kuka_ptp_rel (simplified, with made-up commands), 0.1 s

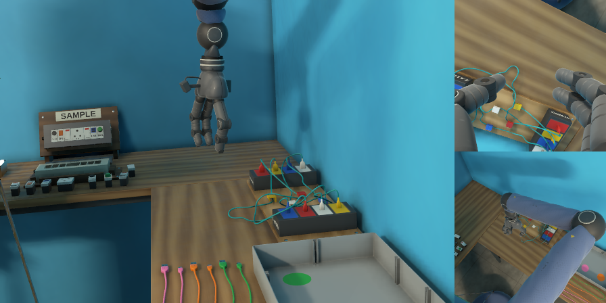R joints 97 20 -114 106 -69 4 73, 664 -13 191, -8 -2 -100, -20 98 0, 70, tips 0 -47 175, 15 46 177, -15 46 176. Torso joints 864. Base. Camera 339 -1481 537, 23 94 -24, 96 -26 -6

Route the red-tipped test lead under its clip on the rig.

END
